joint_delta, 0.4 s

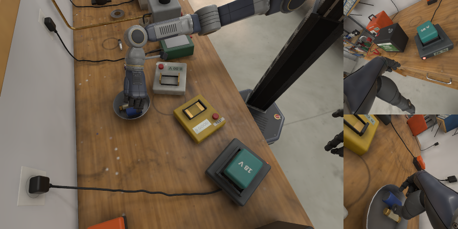R joints 49 78 -42 25 81 -71 -88, 650 -538 59, 30 -18 -94, 71 70 9, 22, tips 15 21 124, 16 72 125, 6 44 74, -10 40 66, -21 39 60. L joints 23 88 -65 102 55 -104 66, 496 56 173, 0 0 -100, -100 0 0, 96, tips 15 12 123, 21 -106 124, 4 -106 125, -13 -107 122, -28 -104 102. Torso joints 535. Camera 873 -252 627, -39 -23 -89, -49 87 -1

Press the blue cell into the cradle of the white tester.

R493479507480498519468501t500500500i500500500m500500501r500500500l500501500 L500500500499500500500500
